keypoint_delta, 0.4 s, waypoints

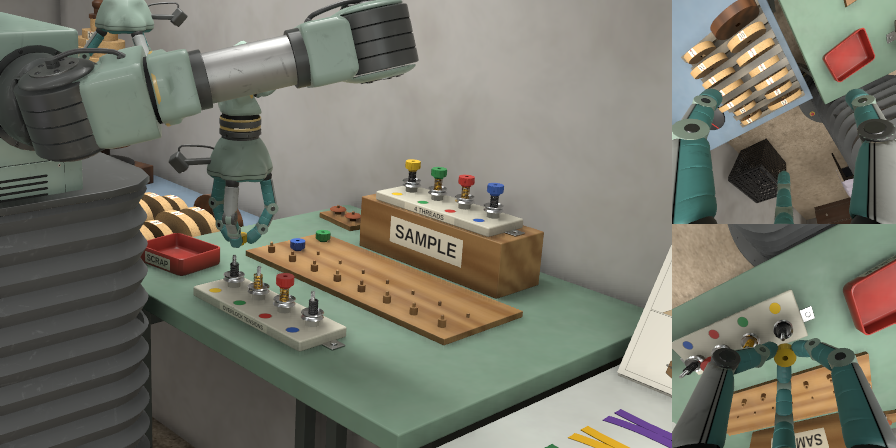R -124 465 1413, 0 100 0, 19 0 98, 18, tips 0 -16 146, 16 9 146, -14 8 146. L -345 299 1702, 0 100 0, 67 0 -75, 142, tips 0 82 147, 71 -41 147, -71 -41 147. Base. Camera 559, 1 30 95, 100 -4 0

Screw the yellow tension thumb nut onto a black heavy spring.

R494510496504501514491500487t500514493i481489489m517490490 L500500500 B500500500
